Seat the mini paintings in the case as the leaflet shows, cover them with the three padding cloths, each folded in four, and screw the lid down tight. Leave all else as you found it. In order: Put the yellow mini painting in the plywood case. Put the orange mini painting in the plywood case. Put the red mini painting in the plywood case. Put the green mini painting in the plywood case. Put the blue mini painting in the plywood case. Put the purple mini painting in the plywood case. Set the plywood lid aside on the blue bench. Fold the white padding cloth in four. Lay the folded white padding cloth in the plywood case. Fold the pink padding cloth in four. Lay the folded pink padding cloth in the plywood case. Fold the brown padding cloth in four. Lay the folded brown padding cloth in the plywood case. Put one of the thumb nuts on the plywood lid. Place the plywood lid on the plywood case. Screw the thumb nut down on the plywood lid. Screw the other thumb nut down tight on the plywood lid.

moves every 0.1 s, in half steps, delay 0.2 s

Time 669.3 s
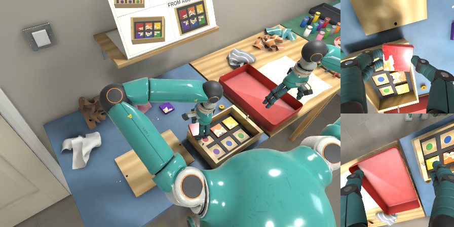C551 R620663405499600500403499474126t500425646i512574647m488574647e689626388 L535683386493599510467488594051t500535646i512466647m488466647e466621367

L527544501505478498500
L513552498503488499500e520514520
L506550496503492499500
L503538497503494499500
L501520498
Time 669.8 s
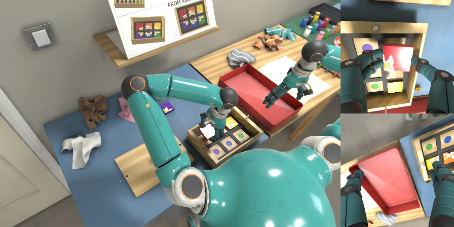C551 R620663405499600500403499474126t500425646i512574647m488574647e689626388 L547693388491599512446485583051t500535646i512466647m488466647e479621377

L500506500
hold
L500500500
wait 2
L500502500
L497506501
L497510503
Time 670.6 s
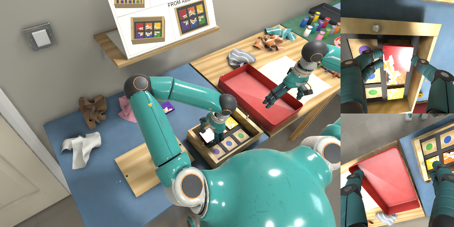C551 R620663405499600500403499474126t500425646i512574647m488574647e689626388 L547699387491599513444484581051t500535646i512466647m488466647e479624378

L497512503
L499510502
L499510502
L499510502
L498512499
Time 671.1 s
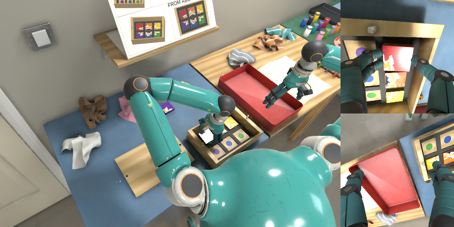C551 R620663405499600500403499474126t500425646i512574647m488574647e689626388 L546701388492599513444484581051t500535646i512466647m488466647e479625379

L499510497
L500508500
L500500500
hold
hold
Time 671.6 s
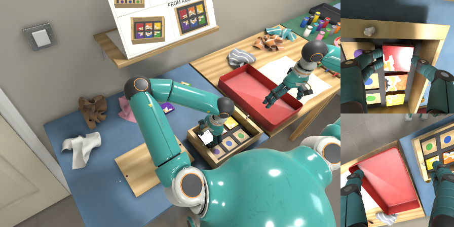C551 R620663405499600500403499474126t500425646i512574647m488574647e689626388 L546703388492599513444484581051t500535646i512467647m488467647e479627380

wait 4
L501500503
hold
L500500500
hold
hold
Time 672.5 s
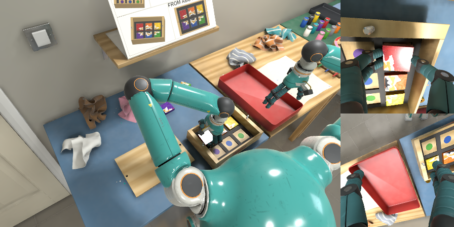C551 R620663405499600500403499474126t500425646i512574647m488574647e689626388 L546703388491599513444484581051t500535646i512467647m488466647e479627380

Lt500495499i500504499m500504499
Lt500501500i500501500m500501500
Lt500502500i500498500m500498500
Lt500502500i500497500m500497500
Lt500501500
Lt500501500
Lm500498500
Lm500498500
hold
Lm500498500
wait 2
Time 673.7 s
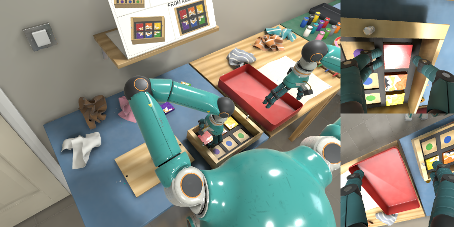C551 R620663405499600500403499474126t500425646i512574647m488574647e689626388 L546703388492599513444484581058t500538646i512464647m488463647e479627380

L501478498498502499500
L501456498496506499500
L500446506494514500500m500500501
L499446515492524499500m500501500
L496456522492532499500
L495470526494532500500
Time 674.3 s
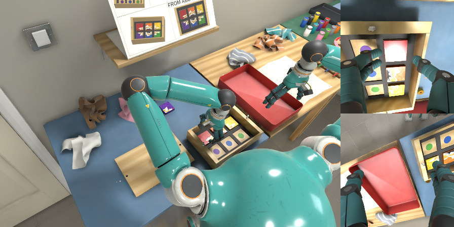C551 R620663405499600500403499474126t500425646i512574647m488574647e689626388 L546694389493599510451487586058t500538646i512463647m488462647e478624377

L496484516496520501500
hold
hold
hold
L499496515498516499500t500508500i500491500m500492500
L497490526496532499500t500509500m500491500
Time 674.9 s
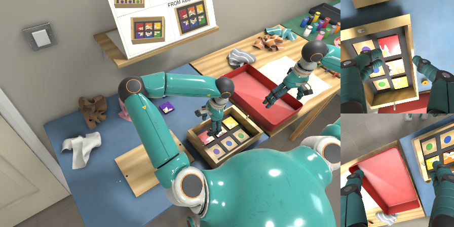C551 R620663405499600500403499474126t500425646i512574647m488574647e689626388 L545688393495600507467492594058t500538646i512463647m488463647e475624376

L494492530496536501500i500492500e495510502
L494498530496536501500e497510503
L494502530496536499500e499512504
L494502530496536499500
L493502531496536499500
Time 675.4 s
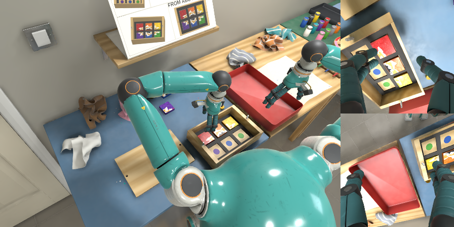C551 R620663405499600500403499474126t500425646i512574647m488574647e689626388 L544686399496600505493495600075t500547646i512455647m488455647e475626377

L495504532496536499500
L495504532498536499500
L493504531498536499500
L493504531498536499500
L493506531498536499500
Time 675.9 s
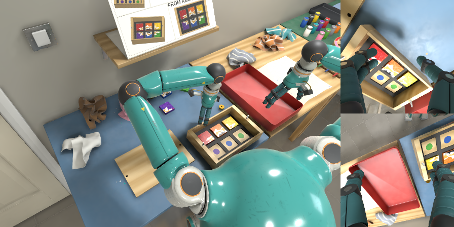C551 R620663405499600500403499474126t500425646i512574647m488574647e689627388 L543687407499600502527499596075t500547646i512454647m488454647e474631379

L495506532498536499500
L493506531500536500500
L493508531501536498500
L492508533501536498500
L492506533500536500500
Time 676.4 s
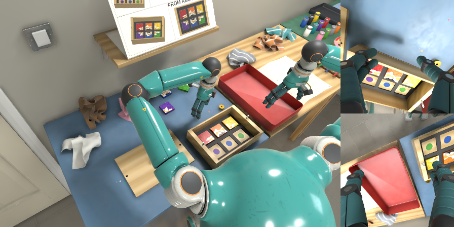C551 R620663405499600500403499474126t500425646i512574647m488574647e689627388 L541689416499600500558500581075t500547646i512454647m488454647e475635381

L492506533500536500500e510506508
L495510532500536500500e510508508
L494514530500536500500e510508508
L492518527500536500500e504516506
L492518527501536498500e504514506
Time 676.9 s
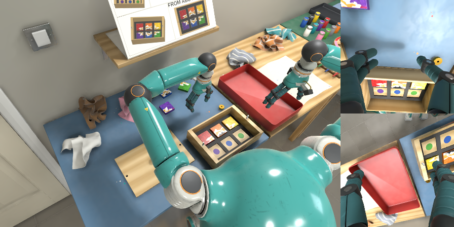C551 R620663405499600500403499474126t500425646i512574647m488574647e689626387 L539691425500600500583500556075t500547646i512454647m488454647e478638383

L494520530501536498500e506514506
L494518530502536501500e508516507
L491522531502536501500e511518510
L491522535500536500500
L490518539501536498500
